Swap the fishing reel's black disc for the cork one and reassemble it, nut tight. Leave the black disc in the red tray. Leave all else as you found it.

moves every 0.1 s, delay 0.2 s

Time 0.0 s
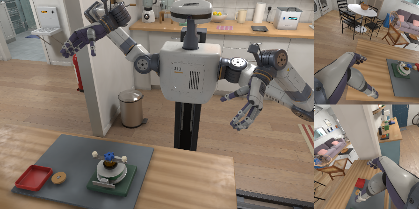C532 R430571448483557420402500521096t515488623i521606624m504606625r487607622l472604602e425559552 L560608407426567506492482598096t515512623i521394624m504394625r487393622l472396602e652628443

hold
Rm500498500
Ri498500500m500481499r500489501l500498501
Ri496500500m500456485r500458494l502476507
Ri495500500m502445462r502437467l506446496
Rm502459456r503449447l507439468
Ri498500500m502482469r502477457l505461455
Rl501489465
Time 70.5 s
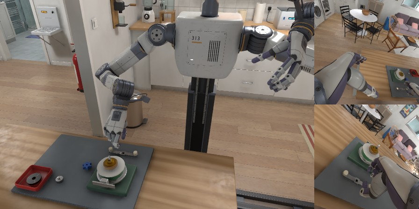C532 R463661424499600496476496403017t517524606i517570608m506543574r490541566l479539560e436629525 L578570403426567507492482598096t515512623i521394624m504394625r487393622l472396602e671591438

R500503500500500500500
hold
hold
hold
hold
R500509500
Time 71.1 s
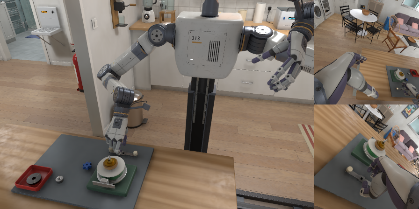C532 R463666424499600497477496403017t517524606i517570608m506543574r490541566l479539560e436630525 L578570403426567506492482598096t515512623i521394624m504394625r487393622l472396602e671591438

R501517500500499500500
R501522500
R501518500
R500512500
hold
hold
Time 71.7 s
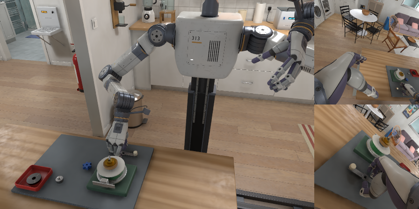C532 R463673424499600497478497402017t517524606i517570608m506543574r490541566l479539560e438632527 L578570403426567507492482598096t515512623i521394624m504394625r487393622l472396602e671591438

hold
Rt501504500i501495500
hold
Ri501495500
Rt500502500i500495500
Rt500502500i500495500
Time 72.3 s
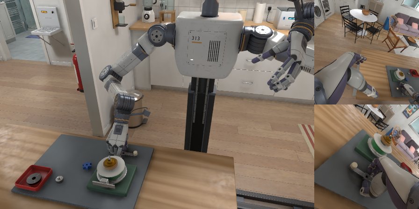C532 R463674424499600497478496402013t517527606i518566608m506543574r490541566l479539560e438633527 L578570403426567507492482598096t515512623i521394624m504394625r487393622l472396602e671591438

Rt500502500i500495500
Rt500502500i500500499
Rt500502499i500497498m500500499l500500499
Rt500506497i501494496m500500497r500500497l501500497
Rt501508496i502490495
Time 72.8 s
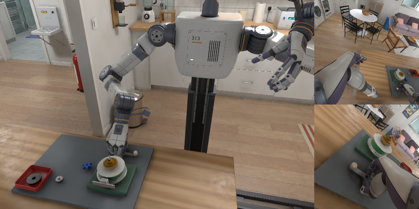C532 R463674424499600497478496402008t517530607i518562608m506543574r490541566l478539560e438633527 L578570403426567506492482598096t515512623i521394624m504394625r487393622l472396602e671591438

Ri502491496m500500497r500500497
Rt501508496i502489495m500500497r500500497l501500497
Rm500500497
Rm500500497r500500497
Rm500500497r500500497l500500498
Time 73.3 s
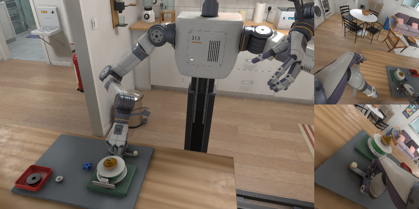C532 R463674424499600497478496402007t518531606i518561608m506543570r490540561l479539555e438633527 L578570403426567506492482598096t515512623i521394624m504394625r487393622l472396602e671591438

R500499500
R500493500t500508496m500500497r500501498l500501498e496495498
R500484500
R500471500
R501461500m500501498r499501499l500501499
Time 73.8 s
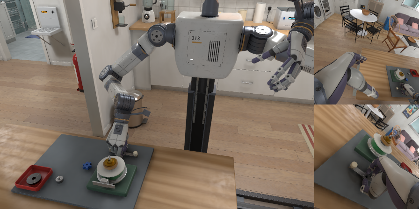C532 R463673424499600497478496402007t518531607i518561608m506543565r490541558l479540553e437631526 L578570403426567506492482598096t515512623i521394624m504394625r487393622l472396602e671591438

R500451499
R500445498
R498443492m500501499r500501499l500501499
R497447483
R494461466
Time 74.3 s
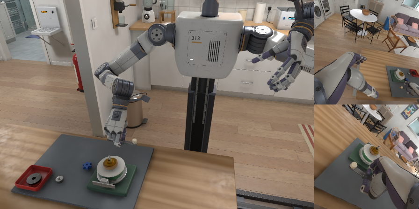C532 R463654423499600496478496403007t518531607i518561608m506544563r490542557l479541551e434626522 L578570403426567506492482598096t515512623i521394624m504394625r487393622l472396602e671591438

R492478453
R490493445
R490500445500501500500
R491504453
R493503464
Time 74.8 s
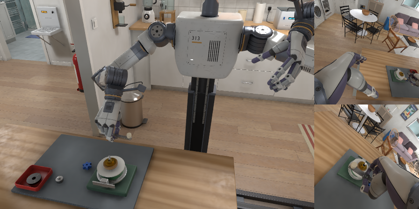C532 R460638407499600497478497402008t518531607i518561608m506545562r490542556l478542551e436624502 L578570403426567506492482598096t515512623i521394624m504394625r487393622l472396602e671591438

R496502480
hold
hold
R500501501
hold
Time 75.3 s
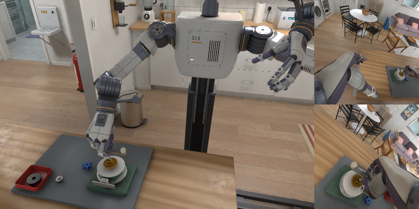C532 R458639392499600497478497403008t518531607i518561608m506545562r490542556l478542551e441624490 L578570403426567507492482598096t515512623i521394624m504394625r487393622l472396602e671591438

hold
R499508500500498500500
R498516500500496500500
R498519500
R499514500
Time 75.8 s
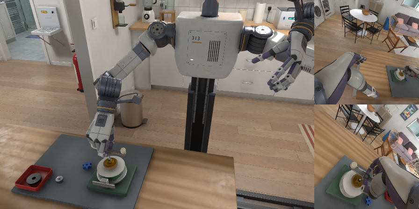C532 R458641392499600497479497402008t518531607i518561608m506545562r490542556l478542551e441625492 L578570403426567507492482598096t515512623i521394624m504394625r487393622l472396602e671591438

R500511500
R501511500
R500511500
R500510500
R500506500
